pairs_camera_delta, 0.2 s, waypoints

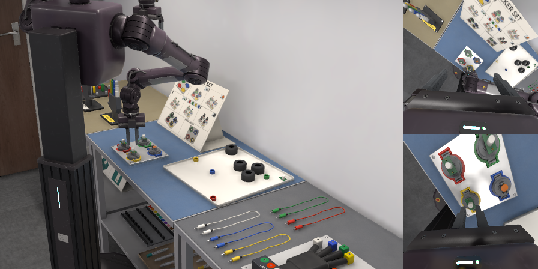R -293 30 2237, 0 92 38, 99 -6 14, 22. L -227 -419 2232, 0 92 38, 91 16 -38, 110. Base. Camera 971, 0 -92 -38

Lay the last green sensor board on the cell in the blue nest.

R: position x=+0 y=+0 z=+0 rotation rx=+0.1 ry=+0.0 rz=-0.1 | L: position x=-1 y=+0 z=+1 | base forward=-1 left=-2 turn_left=+0.2
